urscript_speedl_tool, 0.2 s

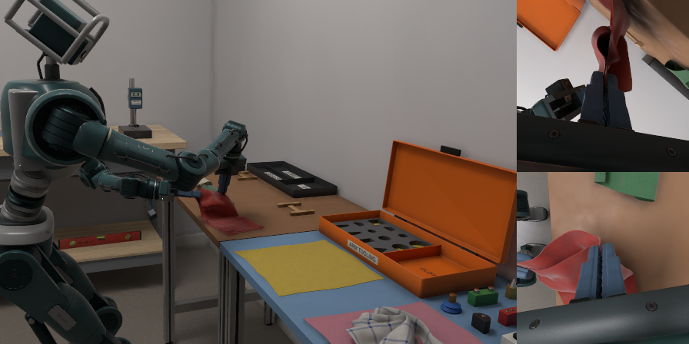R -104 438 1632, -18 95 25, 81 0 59, 2. L -182 447 1585, 98 12 14, -18 43 88, 3. Base. Camera 526, 1 23 97, 100 -3 0

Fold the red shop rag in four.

speedl(in_tool([-0.039, 0.005, -0.050, -0.06, 0.40, 0.05]), a=5) # right
rq_move(255) # right
speedl(in_tool([-0.020, -0.052, 0.021, -0.03, -0.01, 0.57]), a=5) # left
rq_move(254) # left
set_base([0.000, 0.000, 0.00])
